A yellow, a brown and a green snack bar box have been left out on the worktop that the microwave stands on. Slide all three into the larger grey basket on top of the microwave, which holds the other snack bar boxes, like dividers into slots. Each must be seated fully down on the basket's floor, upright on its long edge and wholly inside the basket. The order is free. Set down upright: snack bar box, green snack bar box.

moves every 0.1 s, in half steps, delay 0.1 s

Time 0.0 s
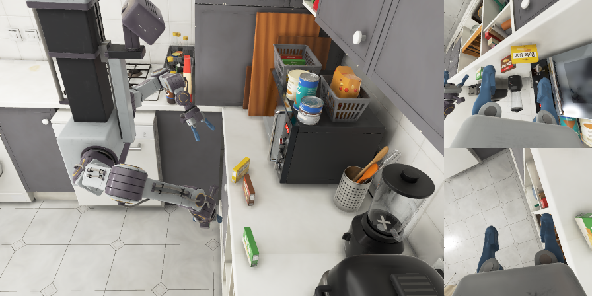C537 R498719431506587548600497493072e449633385 L493696528557575465572475565072e436662595

hold
E510501
E535505
E568509
E598513
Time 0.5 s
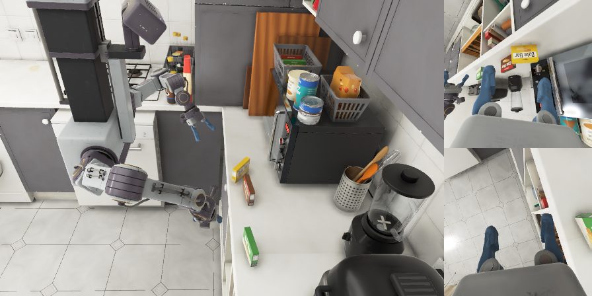C537 R498719431506587548600497492072e449633385 L493696528556575465572476565072e436662595

E613515
E610515
E588512
E554507
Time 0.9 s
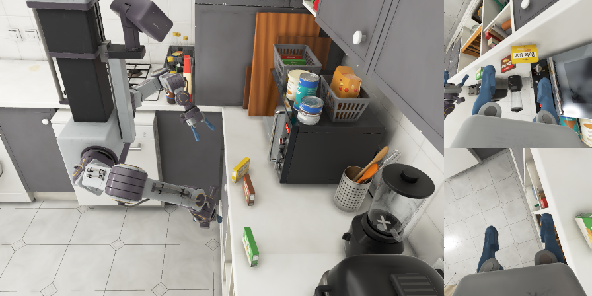C537 R498719431506587548600497493072e449633385 L493696528557575465572475565072e436662595

hold
hold
hold
hold
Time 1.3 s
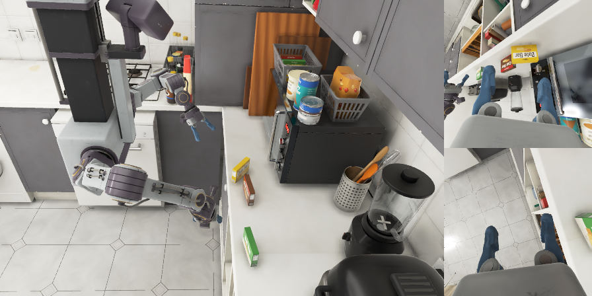C537 R498719431506587548600497492072e449633385 L493696528557575465572475565072e436662595

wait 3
R500494500e500494500 L500494500e500494500
R500484500e500484500 L500484500e500484500
R500472500e500472500 L500472500e500472500
R500460500e500460500 L500460500e500460500
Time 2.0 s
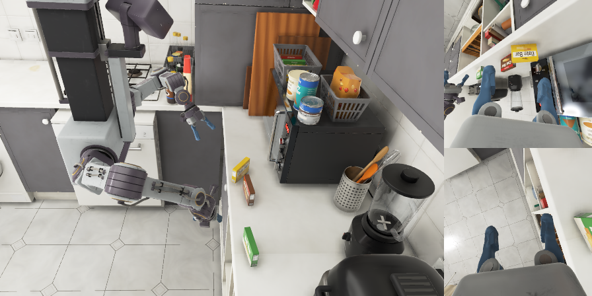C537 R498718431506587548600497492072e449632385 L493694528557575465572475565072e436661595

R500448500e497450500 L500448500e500450500
R500438500e494444499 L500438500e502444499
R500442500e497446500 L500442500e502446499
R500444500e498446501 L500444500e502446499
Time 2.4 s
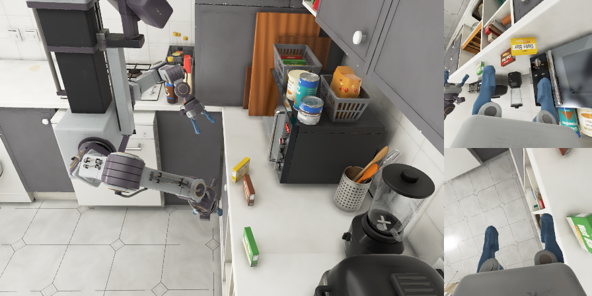C537 R498708431507587548600497492072e449624385 L493685528557575465572476565072e436653595

R500448500e500448500 L500448500e502448499
R500448500e500448500 L500448500e500448500
R500450500e502450499 L500450500e500450500
R500448500e500448500 L500446500e500446500
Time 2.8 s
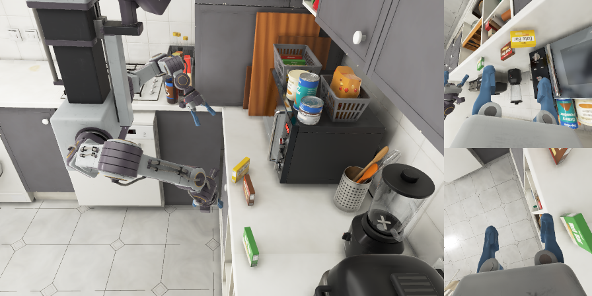C537 R498699431506587548600497492072e449614385 L493675528556575465572476565072e436644594

R500448500e500448500 L500448500e500448500
R500448500e500448500 L500448500e500448500
R500450500e501450502 L500452500e500450500
R500454500e501452502 L500452500e500452500
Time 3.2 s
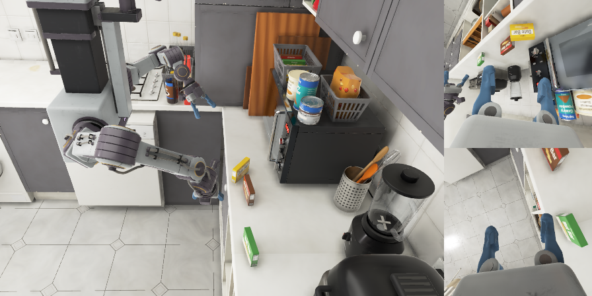C537 R498690431506587548600497492072e449605385 L493666528556575465572476565072e436635595

R500452500e500452500 L500452500e500452500
R500450500e500450500 L500450500e500450500
R500450500e500450500 L500450500e500450500
R500452500e500452500 L500452500e500452500
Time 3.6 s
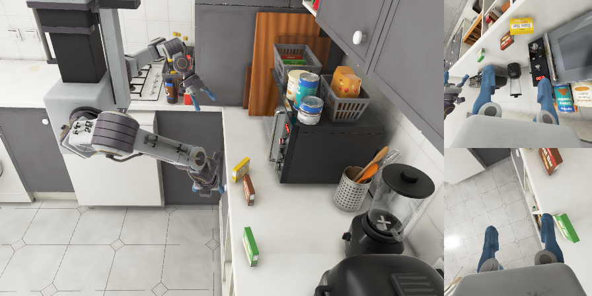C537 R498681431506587548600497492072e449596385 L493657528557575465572476565072e436626595

R500454500e500454500 L500454500e500454500
R500454500e500454500 L500454500e500454500
R500454500e500454500 L500454500e500454500
R500454500e500454500 L500454500e500454500
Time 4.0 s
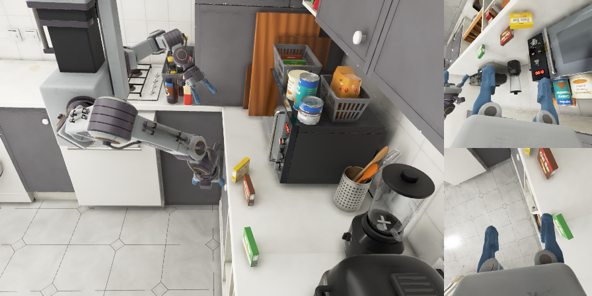C537 R498673431506587548600497492072e449588385 L493649528556575465572476565072e436618595

R500456500e502454499 L500456500e500454500
R500464500e506456501 L500464500e498456501
R500474500e506468501 L500474500e498466501
hold
